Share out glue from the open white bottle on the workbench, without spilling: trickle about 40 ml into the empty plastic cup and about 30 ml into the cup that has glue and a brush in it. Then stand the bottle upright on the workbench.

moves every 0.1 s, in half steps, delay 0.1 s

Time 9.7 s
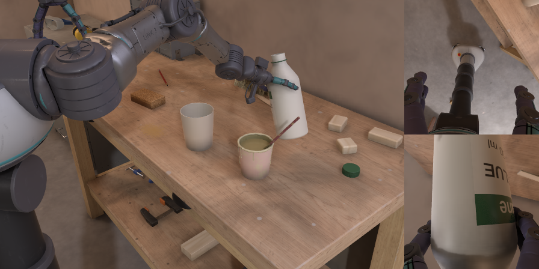C531 R542605479577554535441538571069t500461597i508542597m492541597e481548430 L427557445500600500599500485083t500550596i508451597m492451597e372517437

R480480523481476482500
R479480524483476481500
R475480523483478481500
R473480521483478481500
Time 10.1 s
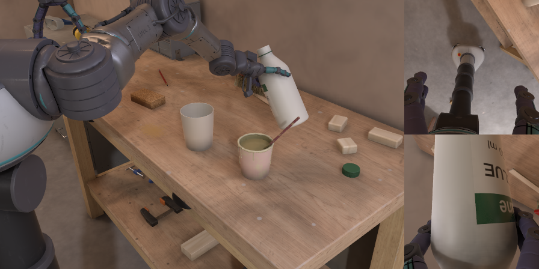C531 R538601484577548541436555554069t500461597i508542597m492541597e476547432 L427557445500600500599500485083t500550596i508451597m492451597e372517437

R471480518486476481500e478488506
R471482515486476478500
R468484512487476477500
R465486509489476478500
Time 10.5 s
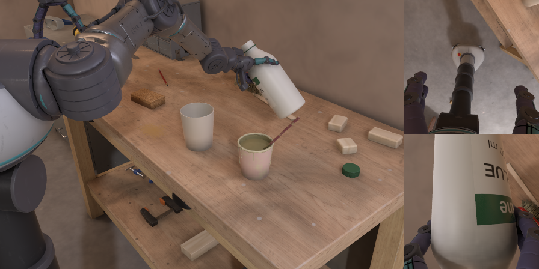C531 R531598488576541551438570536069t500461597i508542597m492541597e471545433 L427557445500600500599500485083t500550596i508451597m492451597e372517437

R464490508489476478500
R463496503489476475500
R462502499490476474500
R459508496492476475500
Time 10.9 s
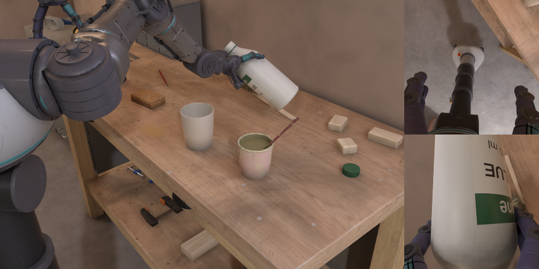C531 R524597490572534560445581521069t500461597i508542597m492541597e468543434 L427557445500600500599500485083t500550596i508451597m492451597e372517437

R460516490493476477500t500546484i500458492m500458492
R461524486494478476500
R464530486496480477500
R470532487497482481500
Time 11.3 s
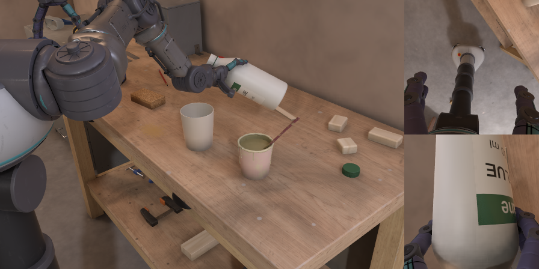C531 R515602488565524572459591507069t500463597i508543596m492542597e462547435 L427557445500600500599500485083t500550596i508451597m492451597e372517437

R477530486498486486500
R482526486499490487500
R489514491
hold
